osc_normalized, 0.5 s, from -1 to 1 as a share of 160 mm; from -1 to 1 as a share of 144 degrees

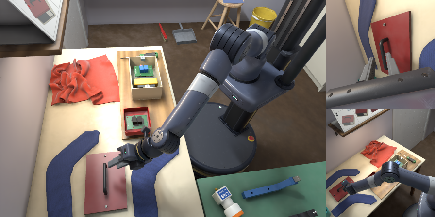R 773 96 88, 65 -33 -69, -67 19 -72, 28. Base. Camera 857 418 843, -38 -47 -80, -83 55 8

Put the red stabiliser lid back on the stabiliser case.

[0.078, 0.094, -0.040, 0.033, -0.004, -0.018, 0.49, 0.000, 0.000, 0.000]
